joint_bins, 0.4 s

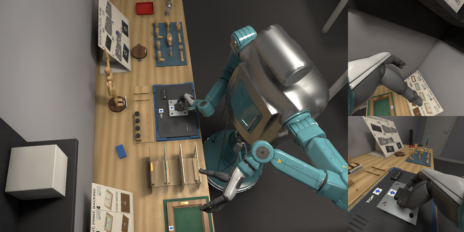R joints -7 11 -33 106 -46 -101 148, 332 -264 60, 56 -17 -81, -29 -96 0, 18, tips 15 24 124, 15 69 125, 7 45 63. L joints -16 120 45 125 65 -72 156, 510 310 608, 79 -37 -49, -37 -92 11, 96, tips 15 12 123, 21 -106 124, 4 -106 125. Torso joints 392. Base. Camera 705 472 1591, -19 -40 -90, -92 38 3

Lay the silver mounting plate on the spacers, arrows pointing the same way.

127 128 126 125 126 132 132 8 128 128 128 128 128 128 128 128 128 128 128 128 128 128 128 128 255 128 128 128 128 128 128 128 128 128 128 128 128 128
